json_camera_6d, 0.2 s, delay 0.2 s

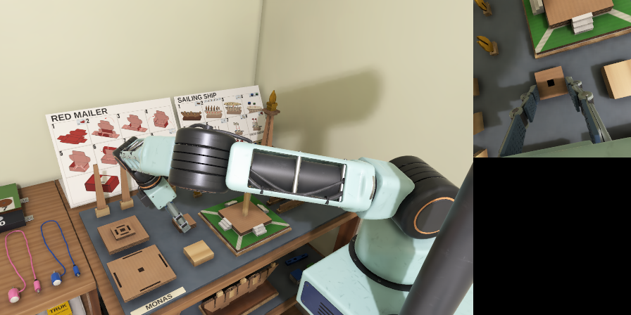R -171 185 964, 29 69 67, 58 43 -69, 53. Base. Camera 674, 8 -87 -48
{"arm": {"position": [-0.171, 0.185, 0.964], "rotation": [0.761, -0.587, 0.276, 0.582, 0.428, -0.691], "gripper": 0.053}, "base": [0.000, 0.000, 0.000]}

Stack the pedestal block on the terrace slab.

{"arm": {"position": [-0.169, 0.164, 0.953], "rotation": [0.761, -0.587, 0.276, 0.582, 0.428, -0.691], "gripper": 0.050}, "base": [0.000, 0.000, 0.000]}
